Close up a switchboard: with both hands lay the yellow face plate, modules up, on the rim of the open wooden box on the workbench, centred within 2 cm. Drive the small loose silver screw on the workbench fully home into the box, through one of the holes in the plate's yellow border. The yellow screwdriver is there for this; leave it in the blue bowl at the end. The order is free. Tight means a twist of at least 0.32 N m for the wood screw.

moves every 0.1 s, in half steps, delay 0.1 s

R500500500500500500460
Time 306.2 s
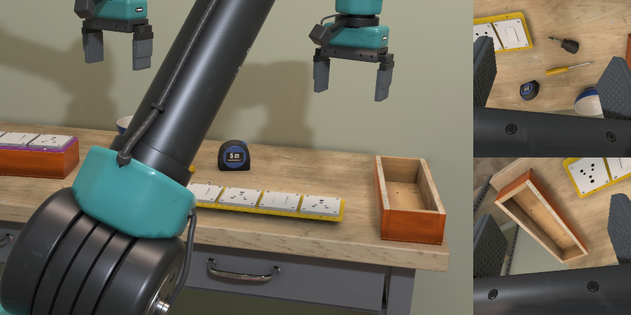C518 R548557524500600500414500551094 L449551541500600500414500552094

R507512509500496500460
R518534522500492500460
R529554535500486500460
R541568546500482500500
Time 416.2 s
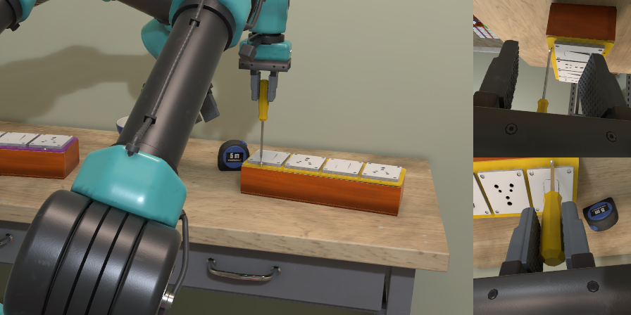C518 R515573579500600500400500510020 L485589595543585469553504584056

R502500500500396500500
R502500500500396500500
R502498502500394500500
R502500502500394500500
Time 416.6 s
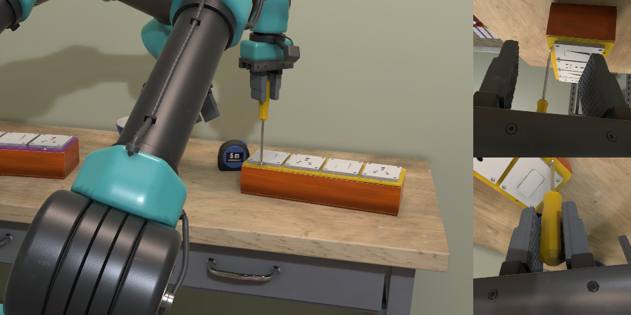C518 R516573579500600500424500436020 L485589595543585469553504584056

R502500502500394500500
R502498502500394500500
R500500502500396500500
R500500502500394500500
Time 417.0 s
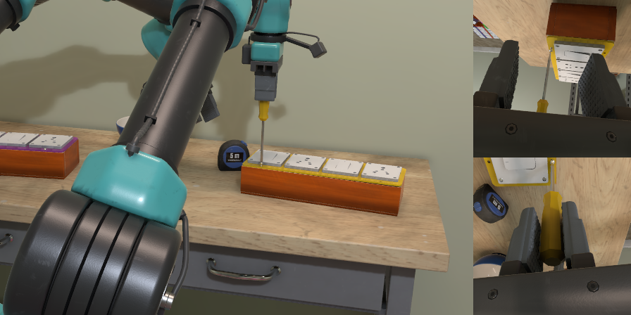C518 R516573579500600500493500400020 L485589595543585469553504584056

R500500502500394500500
R498500502500394500500
R498500502500394500500
R498500502500402500500
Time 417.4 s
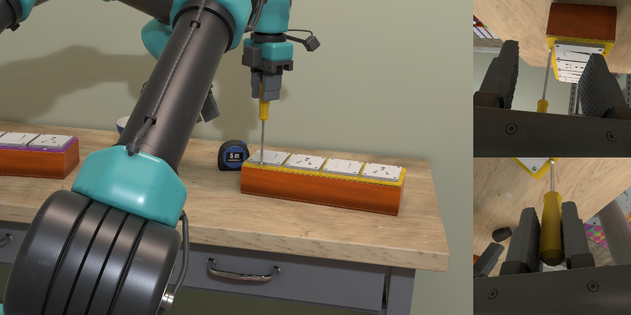C518 R516573580500600500568500426020 L485589595543585469553504584056

R498502502500440500500
R498506500
R502504500
R504502498500500500500
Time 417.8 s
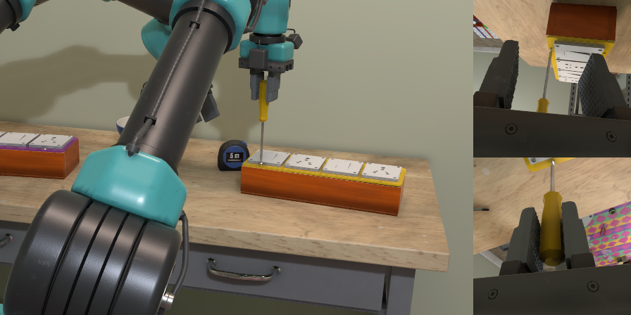C518 R516573580500600500590500456020 L485589595543585469553504584056

R504502498
R504500498
R502500502498500498500
R500502502
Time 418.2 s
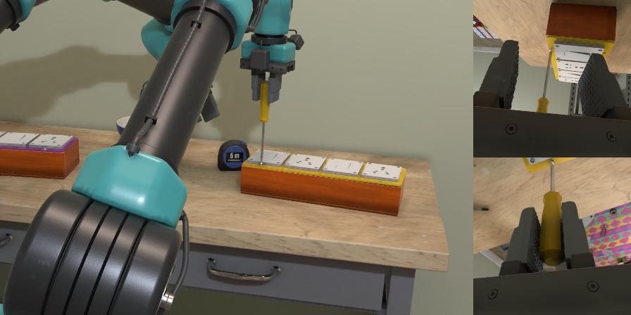C518 R516573580499600501590501456020 L485589595543585469553504584056

R496504500500504496500
R498506500500508498500
hold
R500508500
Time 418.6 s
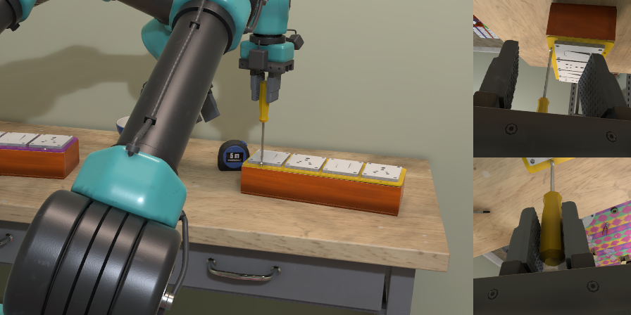C518 R516573580500600500588500453020 L485589595543585469553504584056

R500508500500502500500
hold
hold
R500508498500544500500
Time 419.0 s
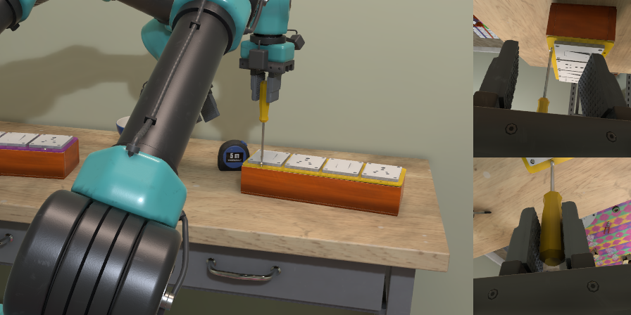C518 R516573580500600500588500452020 L485589595543585469553504584056

R502506498500590500500
R502508498500606500500
R502508498500608500500
R500506498500608500500
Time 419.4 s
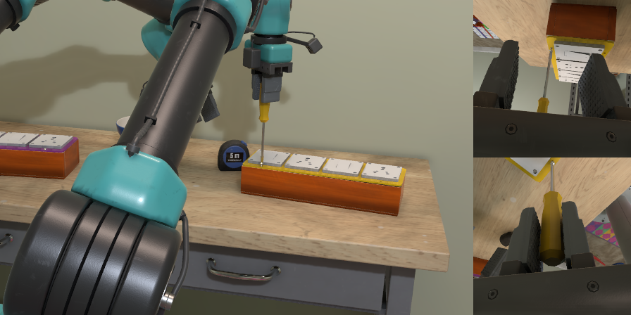C518 R516573580500600500544500410020 L485589595543585469553504584056

R500506498500606500500
R500506498500604500500
R498506498500604500500
R498506498500604500500
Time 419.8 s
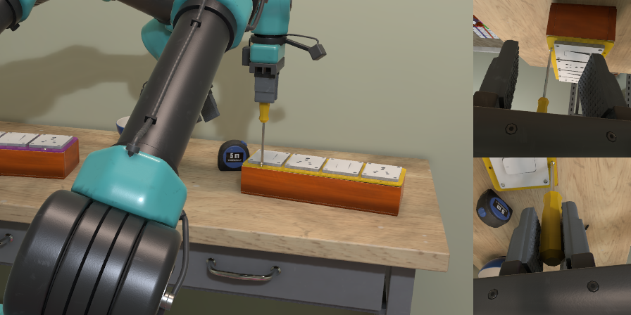C518 R516574579500600500468500405020 L485589595543585469553504584056

R498506498500604500500
R498506500500606500500
R498506500500606500500
R498506498502606500500
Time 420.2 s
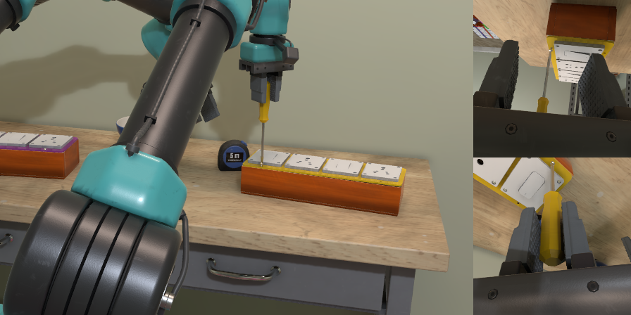C518 R516574579500600499411500455020 L485589595543585469553504584056

R498506500502602500500
R498506502500604500500
R498506502500604500500
R498506500502584500500
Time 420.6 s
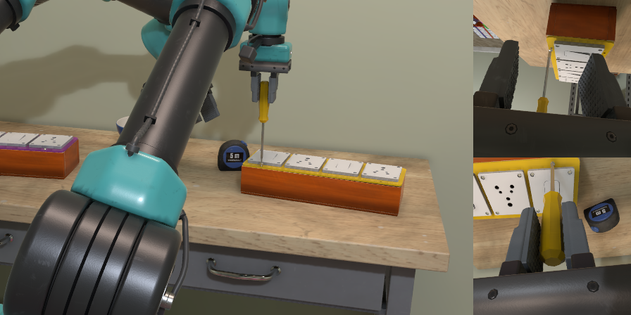C518 R515574579500600499404500529020 L485589595543585469553504584056

R500506500502544500500
hold
R500506502500504500500
hold
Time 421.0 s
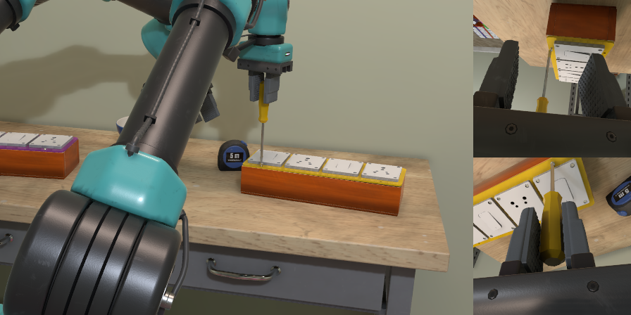C518 R515574579500600500416500554020 L485589595543585469553504584056

hold
R500500500502496500500
R500494500502482500500
R500494502500448500500
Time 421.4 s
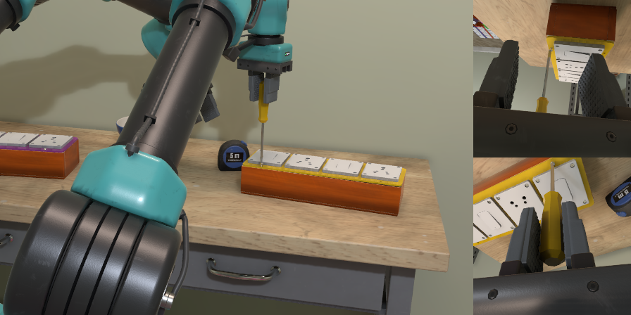C518 R515574579500600500415500552020 L485589595543585469553504584056

R500496500500414500500
R502500498500398500500
R504498498500396500500
R502500502498396500500
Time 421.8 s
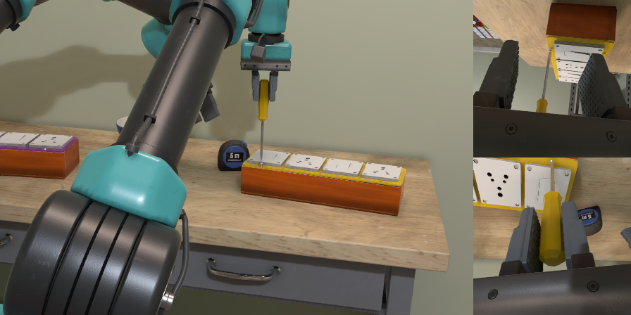C518 R515573579500600500401500490020 L485589595543585469553504584056

R502500504498394500500
R502500502500394500500
R502498500500394500500
R502498502500394500500
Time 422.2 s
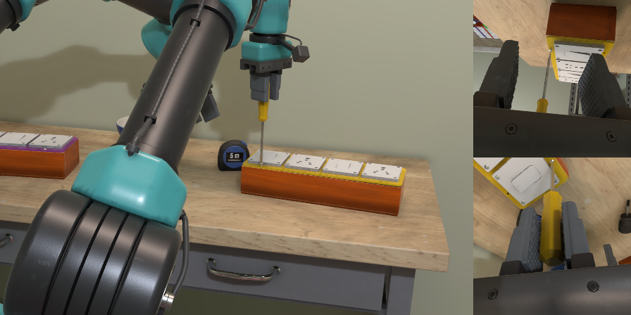C518 R516573579500600500438500422020 L485589595543585469553504584056

R500502504498394500500
R500500502500394500500
R500500502500394500500
R500498502500394500500
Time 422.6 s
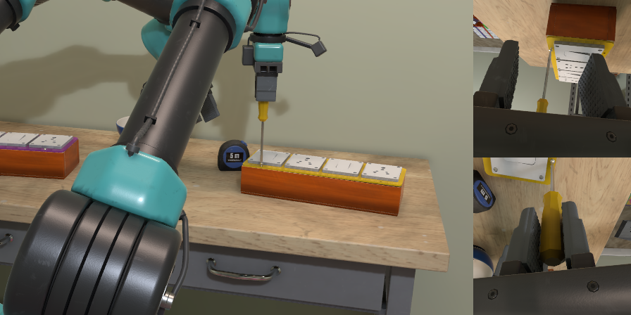C518 R516573579500600500514500401020 L485589595543585469553504584056

R498500502500394500500
R498500500500396500500
R498502502498402500500
R498502500500440500500
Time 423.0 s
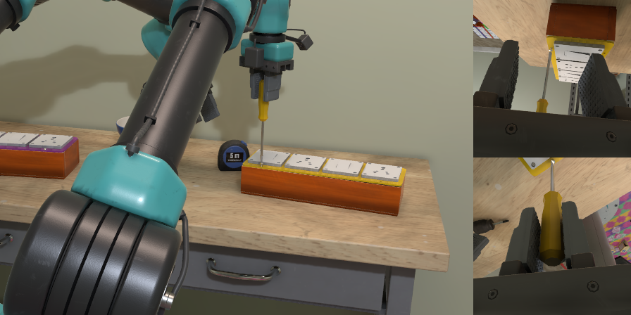C518 R516573580500600500580500440020 L485589595543585469553504584056

R500504500500478500500
R502502500
R502504500
R504502500
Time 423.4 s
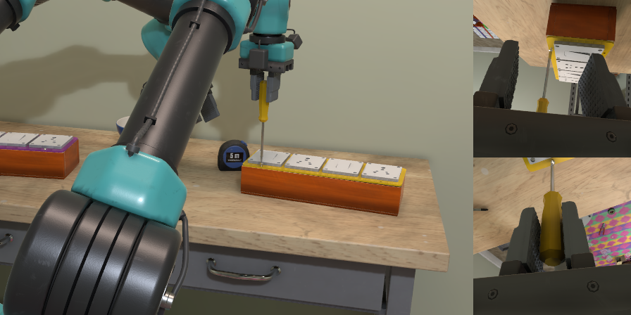C518 R516573580500600500590500456020 L485589595543585469553504584056

hold
hold
R500502500
R498504500500504498500
R498506500500508498500
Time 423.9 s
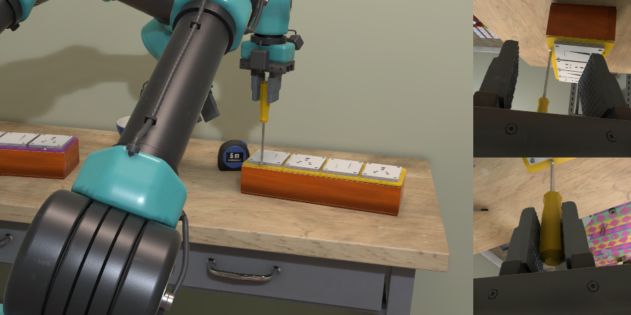C518 R516574580499600500590500456020 L485589595543585469553504584056

hold
hold
R500508498500546500500
R502508498500590500500
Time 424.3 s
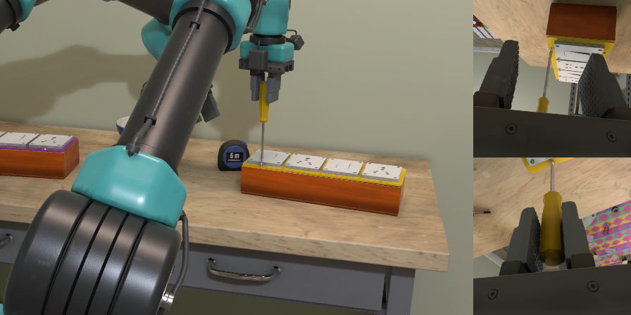C518 R516574580500600500588500453020 L485589595543585469553504584056

R502508498500606500500
R502508498500610500500
R500506498500608500500
R500506498500606500500
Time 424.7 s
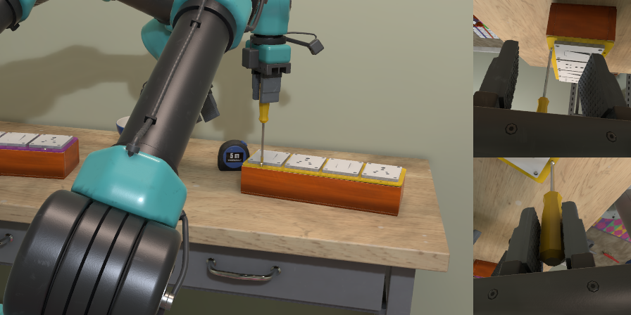C518 R516574580500600500535500406020 L485589595543585469553504584056

R500506498500604500500
R498506498500604500500
R498506498500604500500
R500506498500604502500
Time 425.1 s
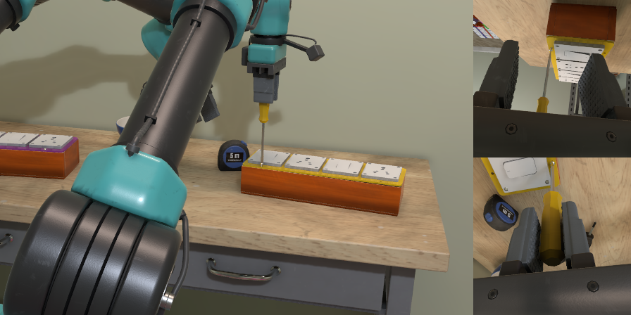C518 R516574579501600500459500409020 L485589595543585469553504584056

R500506500500604502500
R498506500500606500500
R498506500500604500500
R498506498502604500500
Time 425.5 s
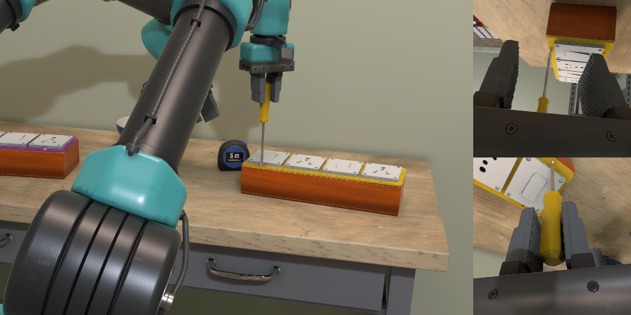C518 R516574579500600500407500463020 L485589595543585469553504584056

R498506502500602500500
R498506502500604500500
R498506502500586500500
R500506498502546500500
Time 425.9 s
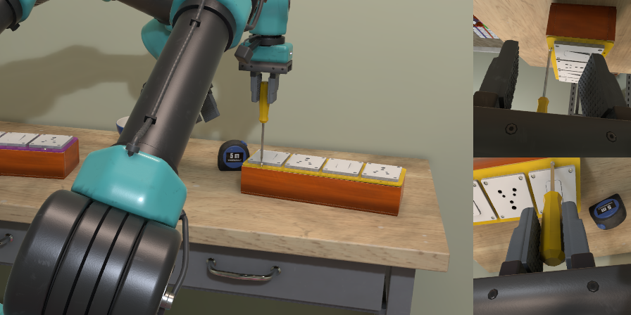C518 R515574579500600499407500538020 L485589595543585469553504584056

hold
R500506500500504500500
hold
hold
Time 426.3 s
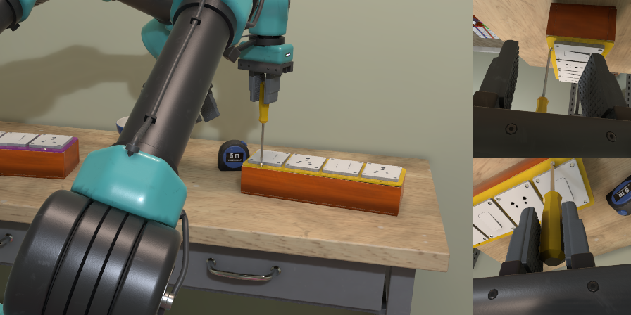C518 R515574579500600500416500555020 L485589595543585469553504584056

R500500500500496500500
R500494500500482500500
R500494500500448500500
R502496500500414500500
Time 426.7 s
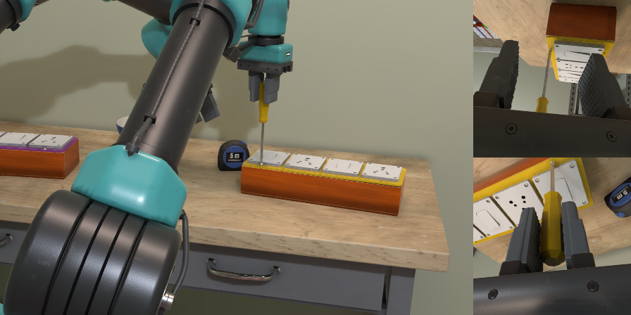C518 R515573579500600500413500550020 L485589595543585469553504584056

R502500500500398500500
R502500502498394500500
R502500504498394500500
R502500502500394500500
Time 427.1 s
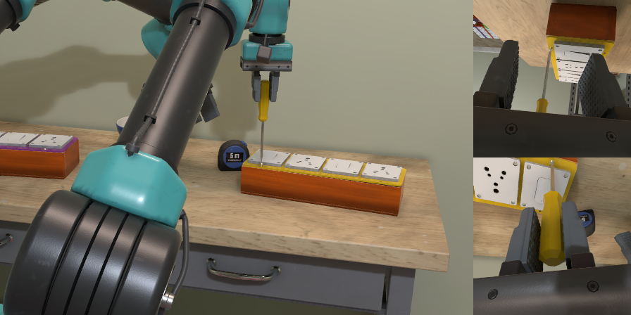C518 R515573579500600500402500480020 L485589595543585469553504584056

R502498500500394500500
R502498500500394500500
R502500502500394500500
R500500502500396500500
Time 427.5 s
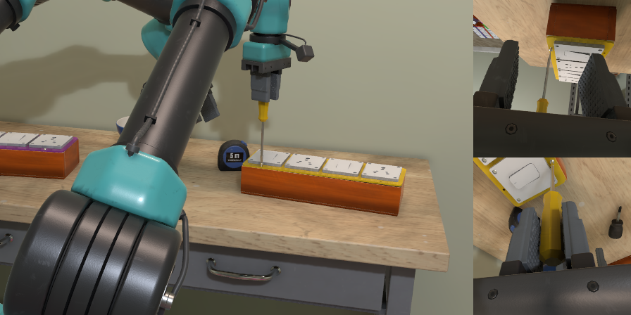C518 R516573579500600500447500415020 L485589595543585469553504584056

R500500502500396500500
R500498502500394500500
R500500502500394500500
R498500502500394500500
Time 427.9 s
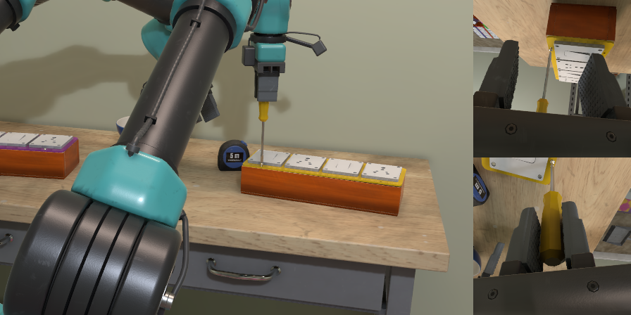C518 R516573580500600500523500403020 L485589595543585469553504584056

R498500502500396500500
R498500504498402500500
R498504502498438500500
R498506500500478500500
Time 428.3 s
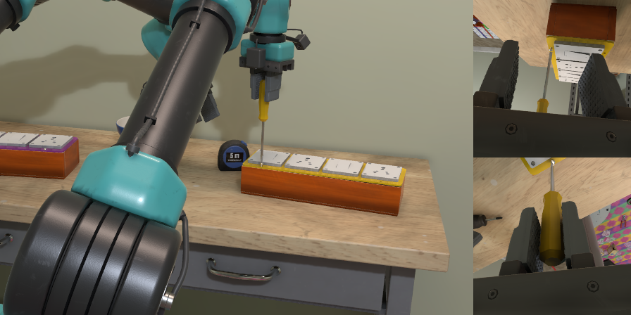C518 R516573580500600500585500447020 L485589595543585469553504584056

R502502498
R504502498
hold
R504500500
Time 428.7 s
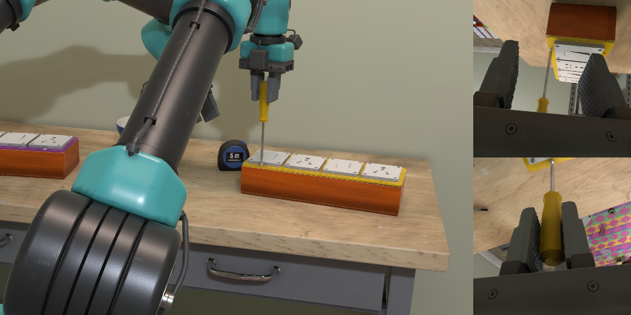C518 R516574580500600500590500456020 L485589595543585469553504584056

R502500500
R500502500
R500504500500504498500
R498506500500508498500
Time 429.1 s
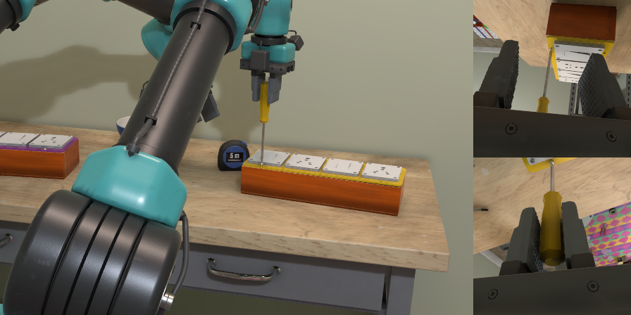C518 R516574580499600500590501456020 L485589595543585469553504584056

hold
hold
R500508500
hold
R500508500500508500500
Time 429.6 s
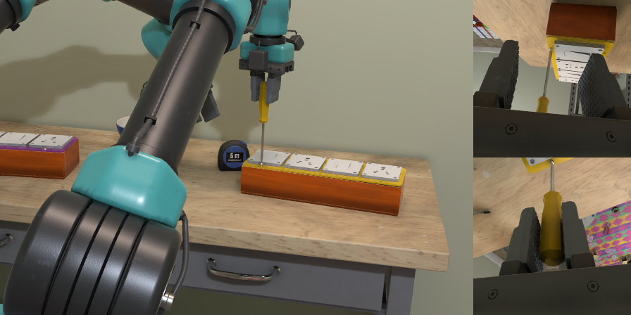C518 R516574580500600500588500453020 L485589595543585469553504584056

R502508498500546500500
R502508498500586500500
R502508498500604500500
R502508500498606500500
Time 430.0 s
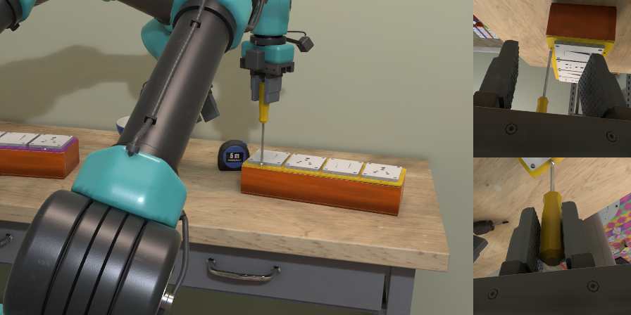C518 R516574580500600501568501427020 L485589595543585469553504584056

R502508500498608500500
R502508498500604500500
R498506498500604498500
R498506498500604498500
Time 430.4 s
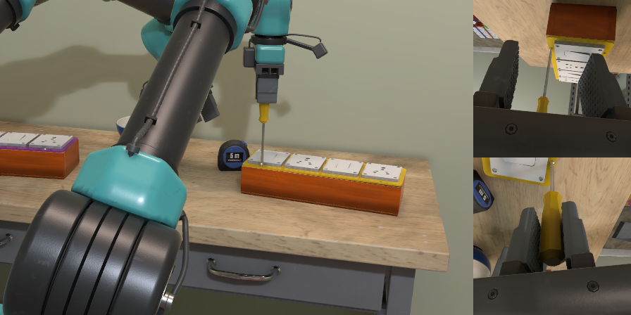C518 R516574579500600500496500400020 L485589595543585469553504584056

R500506498500604500500
R500506498500604500500
R498506498500604500500
R498506498500606500500
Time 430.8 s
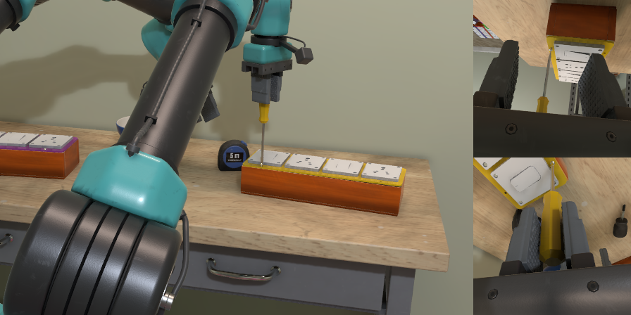C518 R516574579500600500428500430020 L485589595543585469553504584056

R498506500500606500500
R498506500500604500500
R498506500500604500500
R498506502500604500500
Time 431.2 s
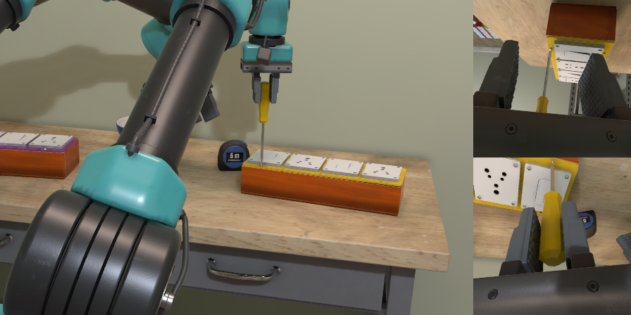C518 R515574579500600500400500500020 L485589595543585469553504584056

R500506502500584500500
R500506498502546500500
hold
hold
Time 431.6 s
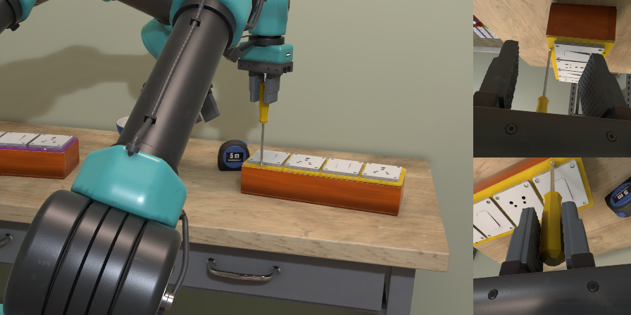C518 R515574579500600500416500554020 L485589595543585469553504584056

hold
R500500502498496500500
R500494504498482500500
R500494500500448500500
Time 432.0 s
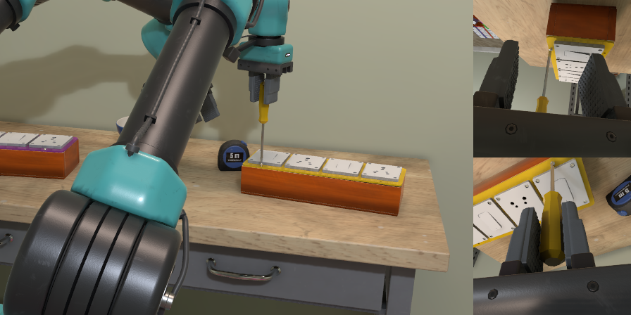C518 R515574579500600500415500553020 L485589595543585469553504584056

R500496500500412500500
R502498500500398500500
R502500500500394500500
R502500500500394500500
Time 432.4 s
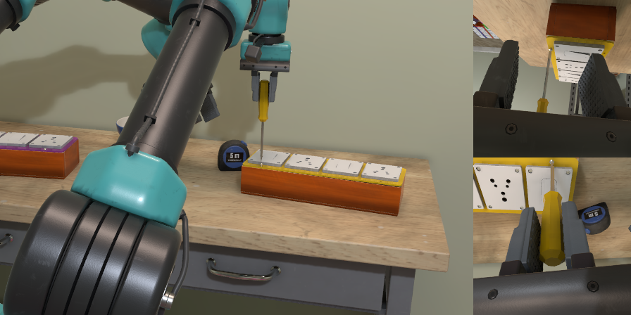C518 R515573579500600500400500500020 L485589595543585469553504584056

R502500500500394500500
R502500500500394500500
R502500502500396500500
R503500506498394500500
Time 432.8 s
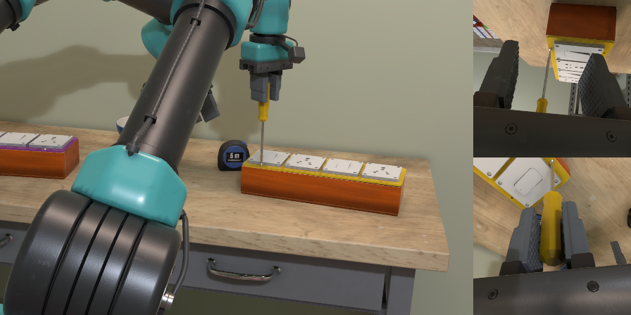C518 R516573579500600500431500428020 L485589595543585469553504584056

R502500502500394500500
R500500502500394500500
R500498502500394500500
R498500502500396500500
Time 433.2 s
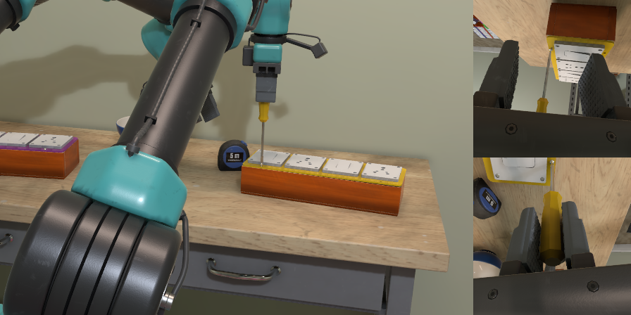C518 R516573579500600500504500400020 L485589595543585469553504584056

R498498502500394500500
R498500502500396500500
R498500500500402500500
R500504500500440500500
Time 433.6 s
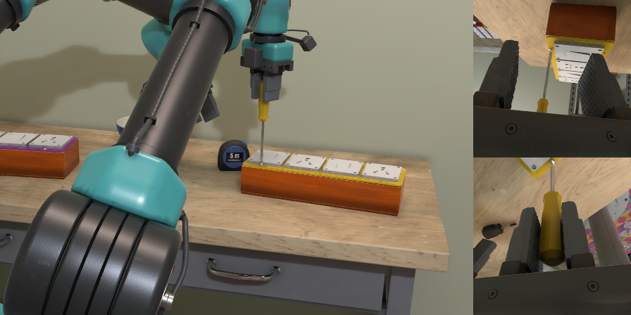C518 R516573580500600500575500433020 L485589595543585469553504584056

R500506500500478500500
hold
R502502498
R504502498
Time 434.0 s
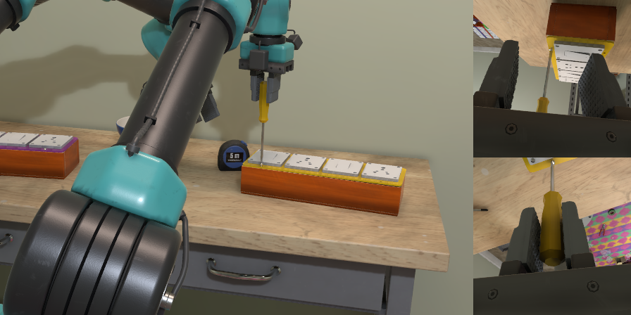C518 R516574580500600500590500456020 L485589595543585469553504584056

hold
hold
R500502500
R498504500500504498500
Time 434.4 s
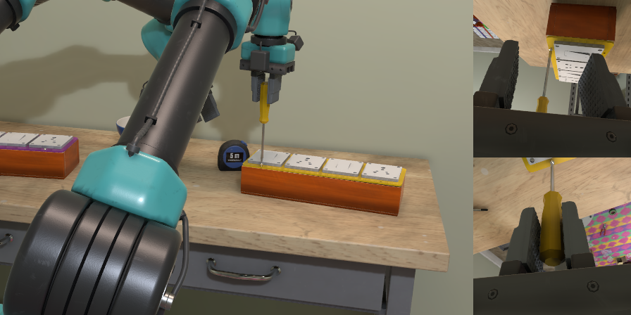C518 R516574580499600500590501456020 L485589595543585469553504584056

R498506504498508498500
hold
R500508502
R500508498502502500500
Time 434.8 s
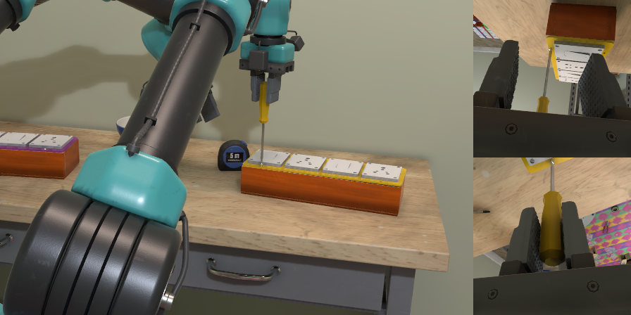C518 R516574580500600499588500453020 L485589595543585469553504584056

hold
hold
hold
R502508500500544500500
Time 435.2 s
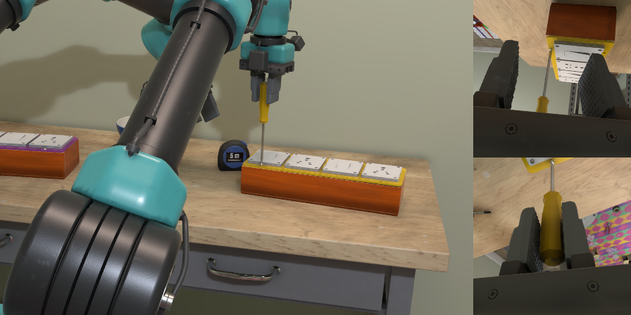C518 R516574580500600500588500452020 L485589595543585469553504584056

R502508500500590500500
R500508500500608498500
R500508498500608498500
R502508498500606500500
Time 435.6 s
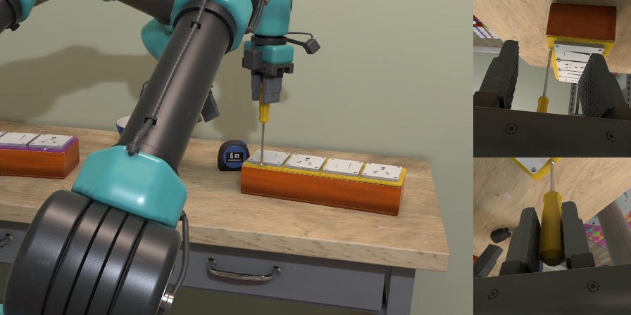C518 R516574580500600500552500415020 L485589595543585469553504584056

R502508498500606500500
R498506498500604498500
R498506498500604498500
R500506498500604500500
